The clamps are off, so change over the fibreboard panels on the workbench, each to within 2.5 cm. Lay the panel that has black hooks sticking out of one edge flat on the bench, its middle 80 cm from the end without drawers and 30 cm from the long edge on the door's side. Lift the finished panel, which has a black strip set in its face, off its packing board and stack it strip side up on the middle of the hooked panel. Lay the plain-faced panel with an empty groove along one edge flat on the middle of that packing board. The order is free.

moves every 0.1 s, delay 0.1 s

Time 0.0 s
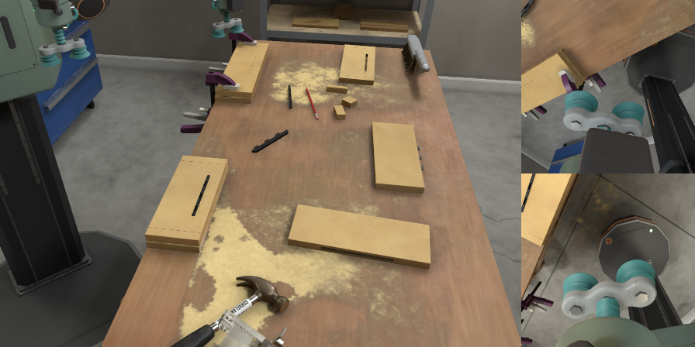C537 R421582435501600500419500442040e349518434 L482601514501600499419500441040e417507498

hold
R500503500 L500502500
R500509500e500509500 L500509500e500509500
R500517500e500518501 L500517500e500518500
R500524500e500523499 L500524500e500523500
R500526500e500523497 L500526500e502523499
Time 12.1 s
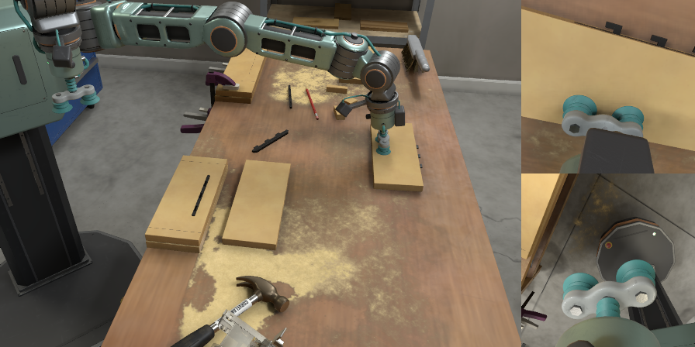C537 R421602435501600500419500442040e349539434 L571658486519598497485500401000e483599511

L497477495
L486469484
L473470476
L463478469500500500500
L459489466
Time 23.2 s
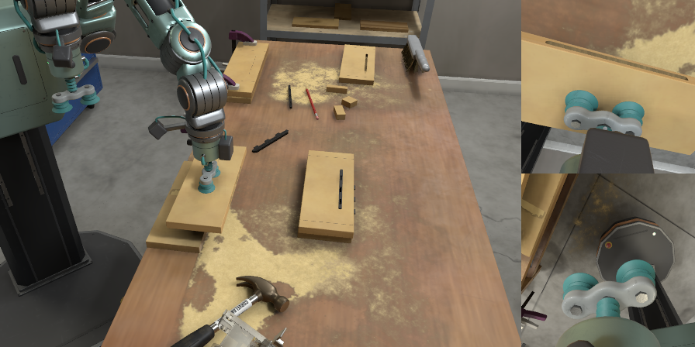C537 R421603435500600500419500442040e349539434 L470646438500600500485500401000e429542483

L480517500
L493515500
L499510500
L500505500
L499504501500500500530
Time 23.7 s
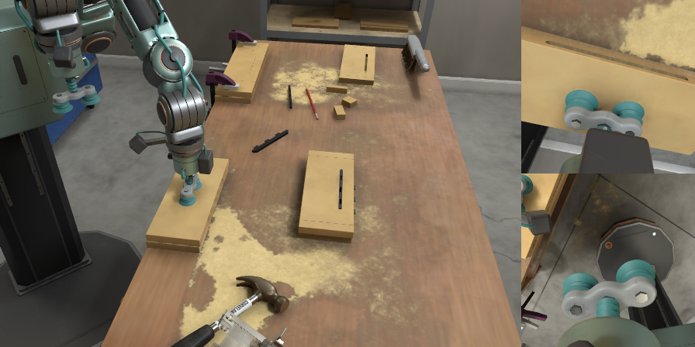C537 R421603435501600500419500442040e349539434 L465653438500600500485500401000e428544480

L499504501
hold
hold
hold
hold
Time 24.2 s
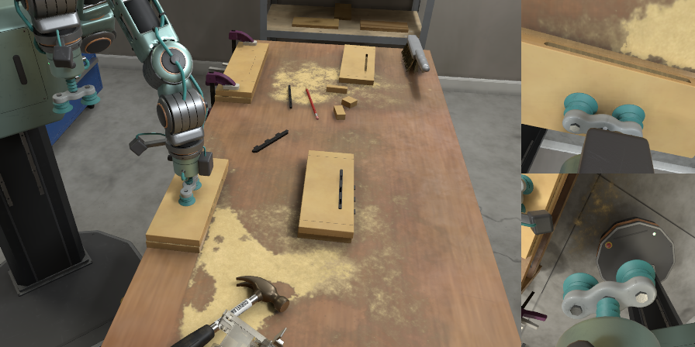C537 R421603435501600500419500442040e349539434 L465654438500600500485500401040e428544480

L500490501
L499479502
L496467506
L492461511
L488464517
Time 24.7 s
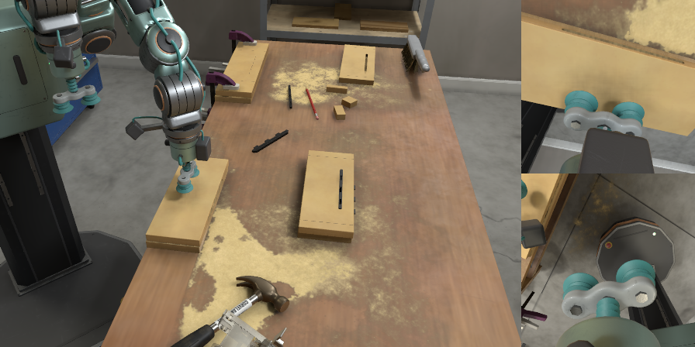C537 R421603435501600500419500442040e349539434 L464641440500600500485500401040e424537487

L487471520
L488479517
L491486513501500500500
L495493507
hold
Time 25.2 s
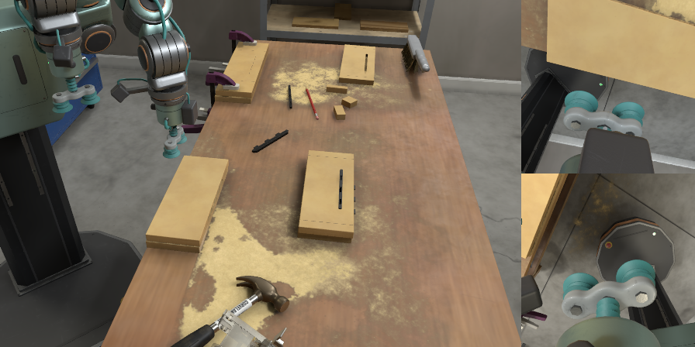C537 R421602435501600500419500442040e349539434 L458631448500600500485500401040e417529495

L500500500
hold
hold
hold
hold
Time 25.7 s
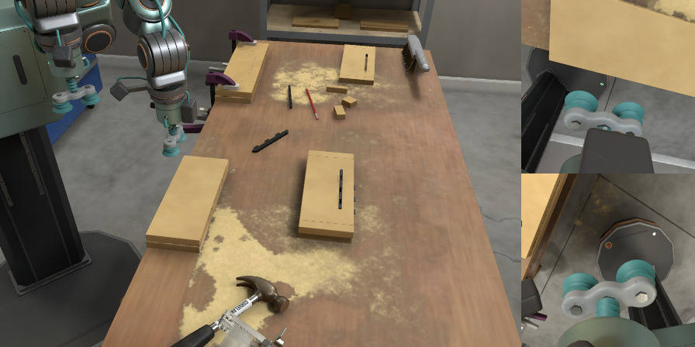C537 R421602435501600500419500442040e349539434 L458631448500600500485500401040e417529495

hold
hold
hold
hold
hold
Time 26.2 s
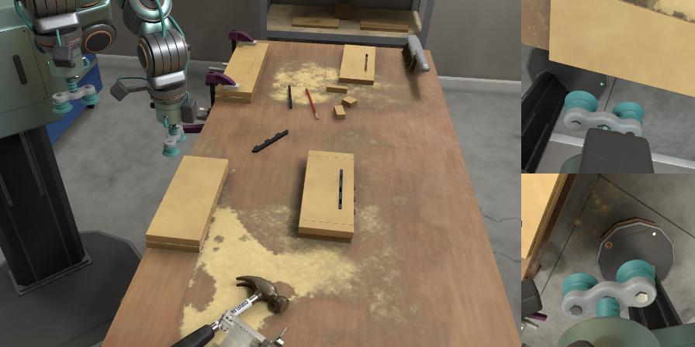C537 R421602435501600500419500442040e349539434 L458631448500600500485500401040e417529495

done
